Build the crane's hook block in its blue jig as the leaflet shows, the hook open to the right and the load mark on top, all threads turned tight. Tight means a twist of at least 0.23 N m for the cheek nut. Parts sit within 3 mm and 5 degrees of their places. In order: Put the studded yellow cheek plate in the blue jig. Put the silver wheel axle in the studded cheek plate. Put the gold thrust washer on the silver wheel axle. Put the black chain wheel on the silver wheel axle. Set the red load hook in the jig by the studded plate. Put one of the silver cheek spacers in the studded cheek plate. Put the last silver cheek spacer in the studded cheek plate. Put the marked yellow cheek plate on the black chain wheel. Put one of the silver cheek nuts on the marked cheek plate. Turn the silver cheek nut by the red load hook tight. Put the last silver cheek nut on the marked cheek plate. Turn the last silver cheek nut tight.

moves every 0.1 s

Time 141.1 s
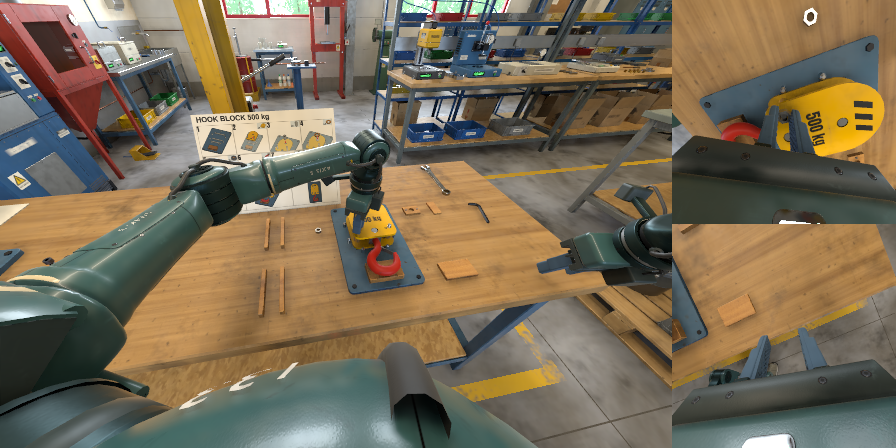C543 R606589315502592539600500496040e636547225 L518602357498600500540500592016e451554327 E514543

L501500502499547500500
L501500502498558501500
L501500502498560501500
L501500502498561501500
L501500502498561501500
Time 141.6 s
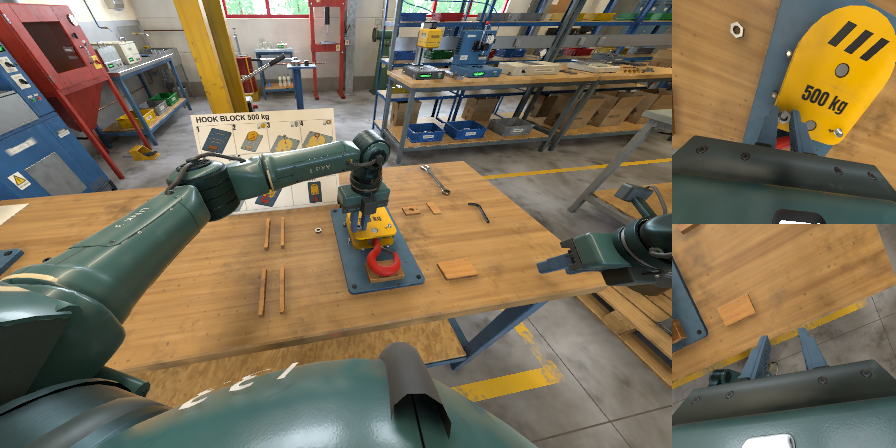C543 R606589315502592539600500496040e636547225 L518602357498600501598502518016e450551327 E514543

L501500502498561501500
L501500502498561501500
L501500502498561501500
L500500502498561501500
L500500502498561501500
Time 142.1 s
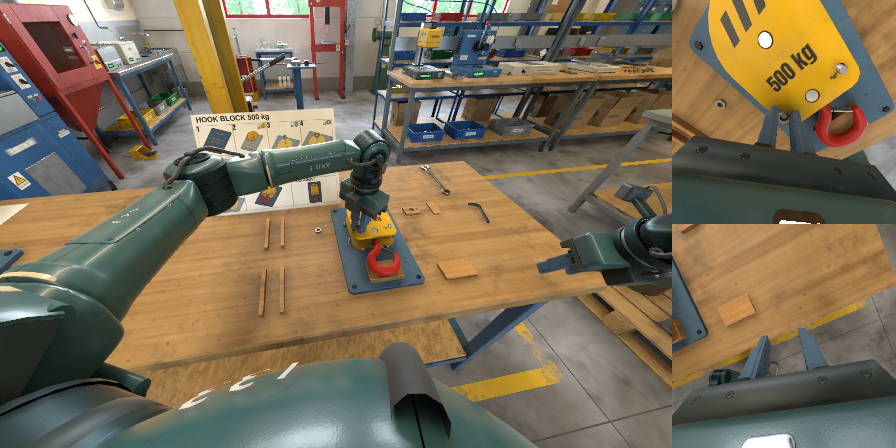C543 R606589315502592539600500496040e636547225 L518602356498600501561502421016e450549327 E514543

L500499502498560501500
L500499502498560501500
L500499502498561501500
L500499502498561501500
L500499503498561501500
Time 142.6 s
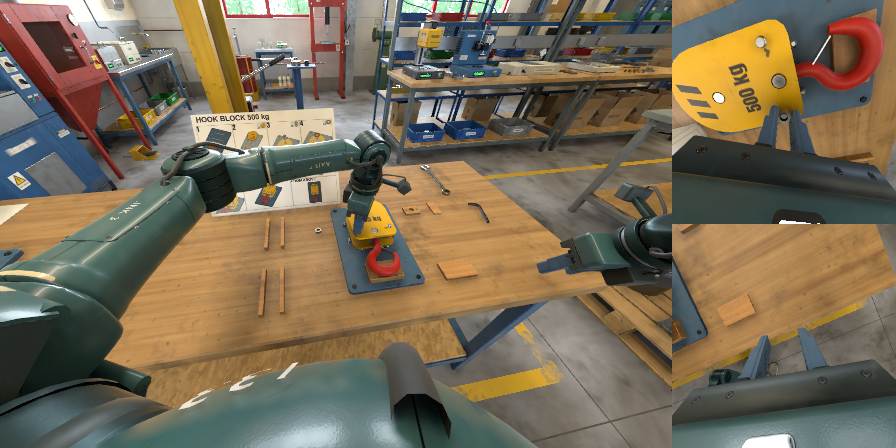C543 R606589315502592539600500496040e636547225 L518603356498600501457500410016e450547328 E514543

L500499503498561501500
L500499503498561501500
L500499503498561501500
L500499503498561501500
L500499503498560501500
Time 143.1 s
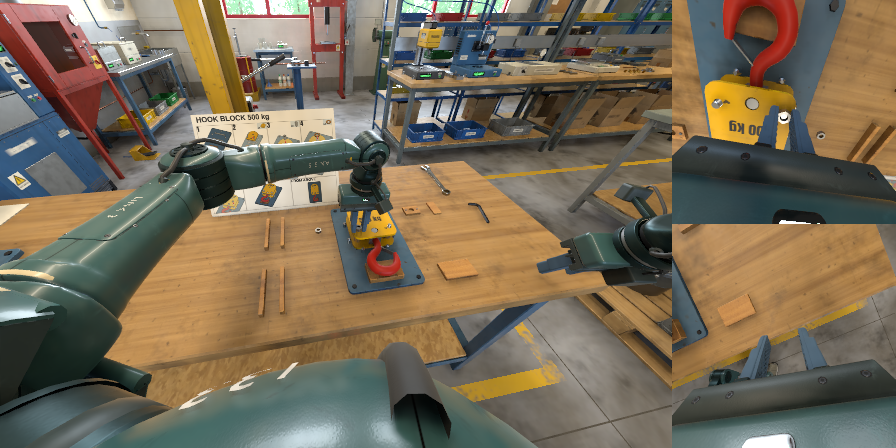C543 R606589315502592539600500496040e636547225 L518603356498600501400498498016e450546328 E514543

L500499503498560501500
L501499503498561501500
L501499503499557501500
L501499503500536500500
L501499503500514500500
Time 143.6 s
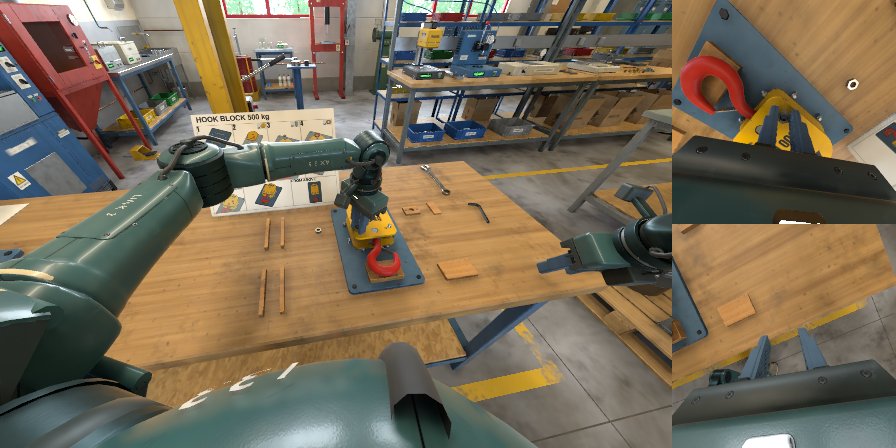C543 R606589315502592539600500496040e636547225 L518603356498600501440498580016e450545328 E514543

hold
hold
L500500500500500500500
hold
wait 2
L500500500500500500510
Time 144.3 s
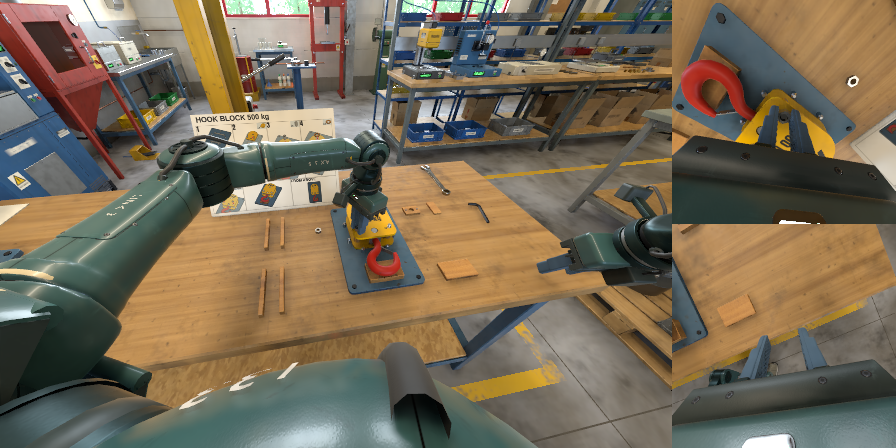C543 R606589315502592539600500496040e636547225 L518603356498600500442499581016e450545328 E514543

L500500500500500500509
hold
hold
L500500501500499500500
L501500502502482499500
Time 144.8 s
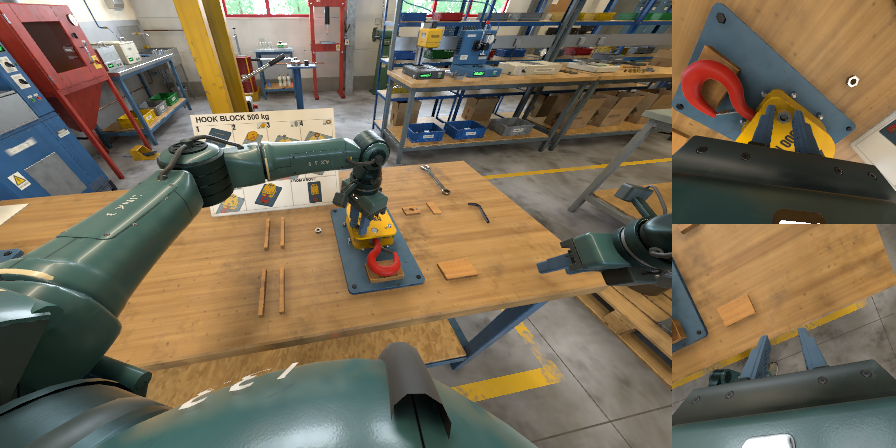C543 R606589315502592539600500496040e636547225 L518603356498600500441499581025e450545328 E514543

L501499502503459499500
L500499501502445499500
L500499501502441499500
L500500500502441499500
L500500500502441499500
